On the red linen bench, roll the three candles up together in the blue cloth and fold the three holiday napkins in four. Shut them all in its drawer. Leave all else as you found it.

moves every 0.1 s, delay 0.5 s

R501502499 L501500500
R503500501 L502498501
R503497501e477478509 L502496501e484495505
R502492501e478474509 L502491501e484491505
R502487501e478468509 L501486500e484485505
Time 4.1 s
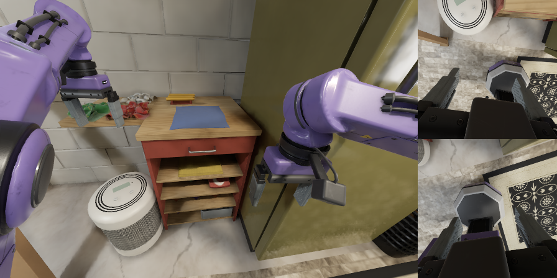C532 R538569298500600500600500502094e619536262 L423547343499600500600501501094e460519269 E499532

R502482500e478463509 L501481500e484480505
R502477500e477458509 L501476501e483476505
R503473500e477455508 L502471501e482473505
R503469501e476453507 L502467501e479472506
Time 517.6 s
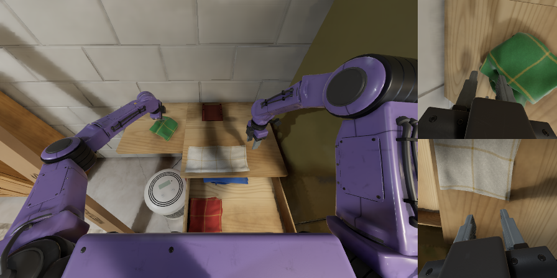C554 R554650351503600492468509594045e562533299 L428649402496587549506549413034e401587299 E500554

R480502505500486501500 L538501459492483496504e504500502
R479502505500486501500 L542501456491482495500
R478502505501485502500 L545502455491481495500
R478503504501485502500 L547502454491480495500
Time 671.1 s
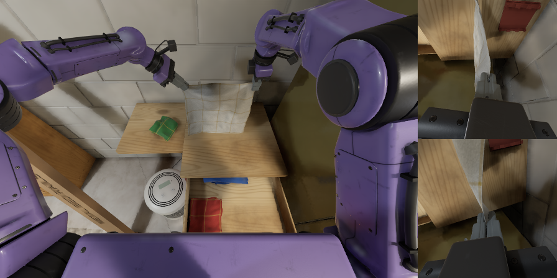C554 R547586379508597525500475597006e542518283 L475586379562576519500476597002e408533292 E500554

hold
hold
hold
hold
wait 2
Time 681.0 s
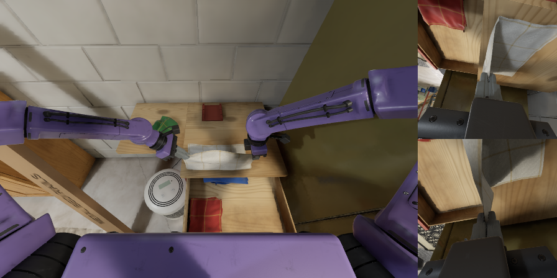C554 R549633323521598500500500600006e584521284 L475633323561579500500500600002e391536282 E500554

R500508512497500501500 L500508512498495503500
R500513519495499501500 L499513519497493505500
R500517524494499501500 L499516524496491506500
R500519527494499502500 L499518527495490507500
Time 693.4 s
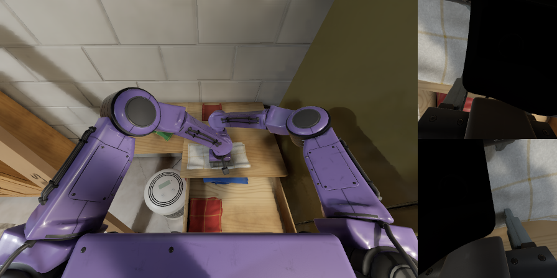C554 R509667357500600499400500496058e564570311 L510667330500600505600500504058e459550304 E500554

R500501500 L500501500
R500502500 L500502500
R500504499 L500503500
R500505499 L500504500
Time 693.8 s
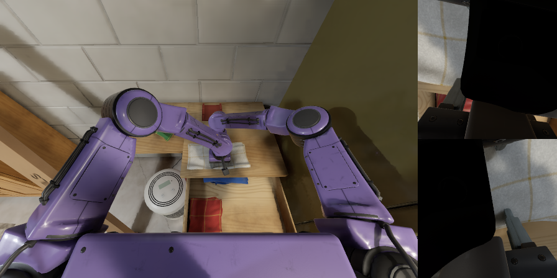C554 R509667357500600500400500496058e564570311 L510668330500600506600500504058e460550304 E500554

R500505500
R500505500
R500505500
L500502501
hold
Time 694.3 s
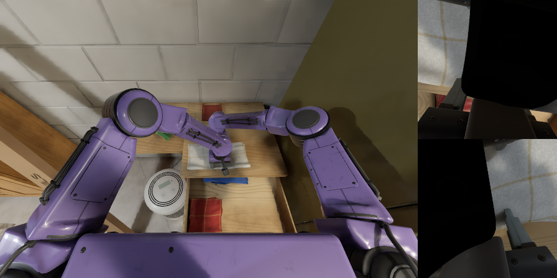C554 R509669357500600500400500496058e564570311 L510668330500600506600500504058e460550304 E500554

hold
hold
R500504500 L500503501
R500504500500500500496 L500503501500500499496
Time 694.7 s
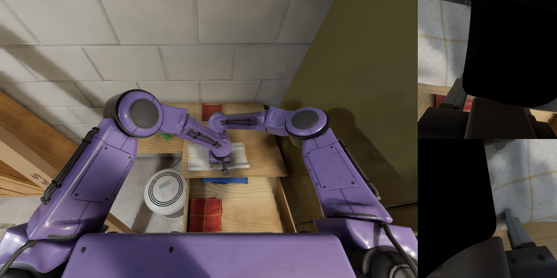C554 R509669358500600501400500496058e564570311 L510669330500600506600500504058e460551304 E500554

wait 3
R501504500499500500496 L500503501500500500496
hold
R501504500499500500495 L501503501500500500495
hold
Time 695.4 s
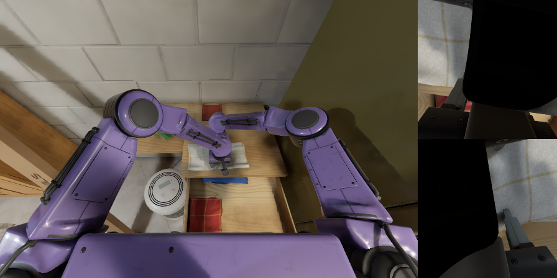C554 R509669358500600501400500496054e564570311 L510669330500600506600500504054e460551304 E500554

R501505500499500500496 L501504501500500499496
hold
R500504500500500500495 L500503501500500500496
hold
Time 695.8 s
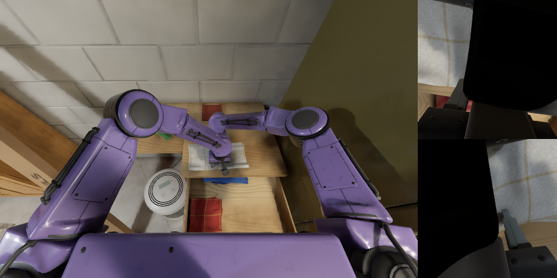C554 R509669358500600501400500496046e564570311 L510669330500600506600500504045e460551304 E500554

hold
hold
R501505500
hold
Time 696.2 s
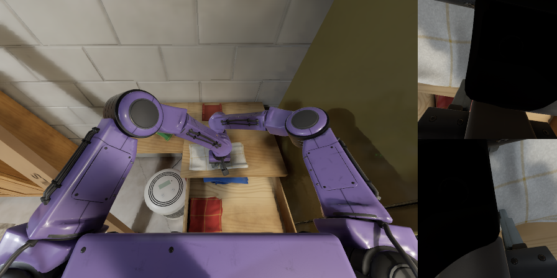C554 R509669358500600501400500496037e564571311 L510669330500600506600500504038e460551304 E500554

hold
L501504501
R501504500
R501504500499500500496 L500504501500500499496
hold
L500503501
R500505501 L501503501500500500500
R500505501499500500496 L501503501500500500495
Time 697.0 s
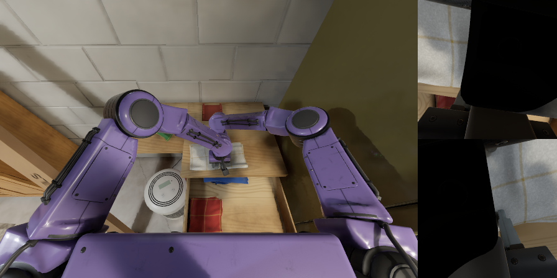C554 R509669358500600501400500496037e564570311 L510669330500600506600500504038e460551304 E500554

hold
R501504500 L501504501
hold
R501505500500500500496 L501504501500500500496
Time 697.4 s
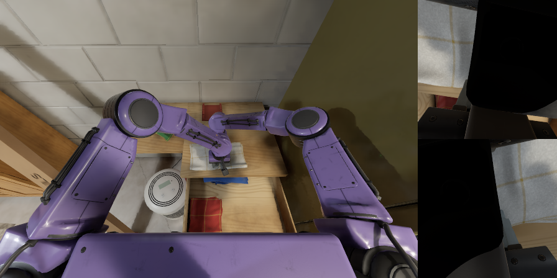C554 R509669358500600501400500497034e564570311 L510669330500600506600500503034e460551304 E500554

hold
L500503500
R500504500
R500504500499500500495 L500504501500500499496
hold
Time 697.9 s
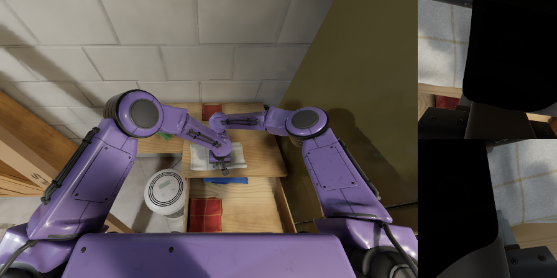C554 R509669358500600501400500496030e564570311 L510669330500600506600500503030e460551304 E500554

hold
R501505500
R501505500500500500496 L501503501500500500495
hold
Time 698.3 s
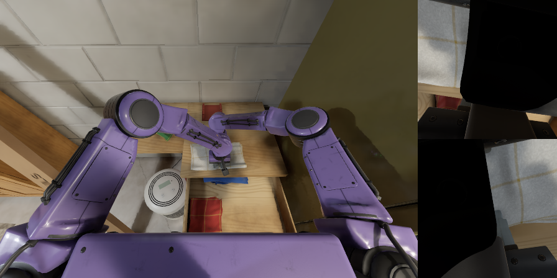C554 R509669358500600501400500497026e564570311 L510669330500600506600500503026e460551304 E500554

hold
R501504500 L500504500
R501504500499500500495 L500504500500500500495
hold
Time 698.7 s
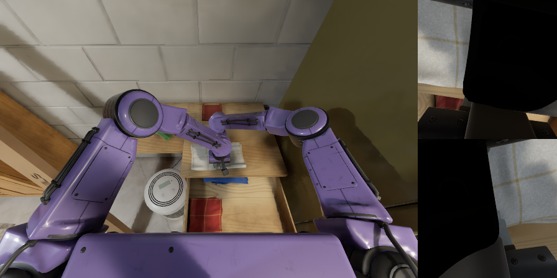C554 R509669358500600501400500497022e564570311 L510669330500600506600500503023e460551304 E500554

L500503501
R500505500
R500505500499500500493 L500503501500500500493
R500504500499500500493 L500504500500500500493
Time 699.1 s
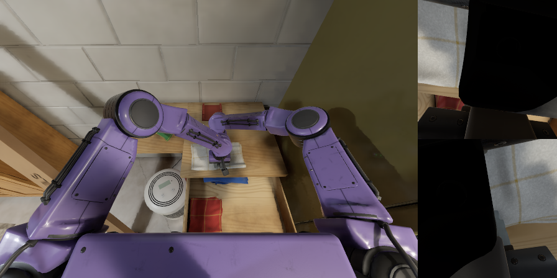C554 R509669358500600501400500497014e564570311 L511669330500600506600500503014e460551304 E500554

R500504500499500500495
hold
R500505500 L500503500
hold
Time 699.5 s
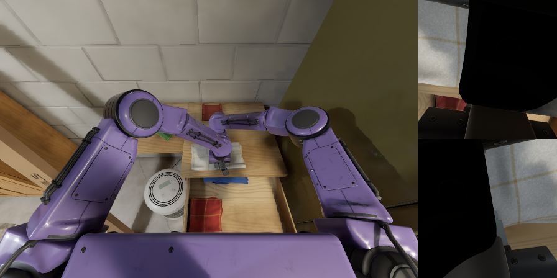C554 R509669358500600501400500497005e564570311 L511669330500600506600500503008e460551304 E500554

hold
R500504500
L499504500
hold
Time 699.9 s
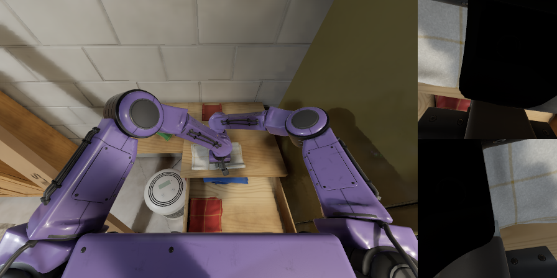C554 R509669358500600500400500497003e564570311 L511669330500600506600500503008e460551304 E500554

hold
hold
R500505500 L500503500
hold
hold
R500504500 L499504500
hold
hold
hold
L500503500
R500505500
hold
L499504500
R500504500
hold
hold
L500503500
R500505500
hold
R500504500 L499504500
hold
hold
hold
R500505500 L500503500
hold
hold
R500504500 L499504500
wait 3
L500503500
R500505500
hold
L499504500
R500504500
hold
hold
L500503500
R500505500
hold
R500504500 L499504500
